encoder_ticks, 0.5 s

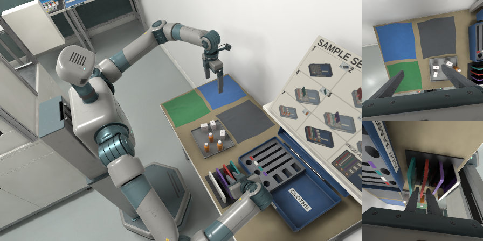R joints 9 60 -2 101 -76 92 -73, 472 -400 84, 0 68 -73, -100 0 0, 24. L joints 99 17 -87 87 98 -96 71, 630 29 269, 0 0 -100, 0 -100 0, 128. Torso joints 706. Base. Camera 239 -775 1078, 13 63 -77, 90 -40 -18
2156,2731,2025,3199,1184,3097,1216,24,3177,2244,1057,3038,3168,956,2850,128,706,0,0,2048

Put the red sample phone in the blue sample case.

2144,2716,2013,3191,1164,3082,1199,24,3177,2244,1057,3038,3168,956,2850,128,706,0,0,2048
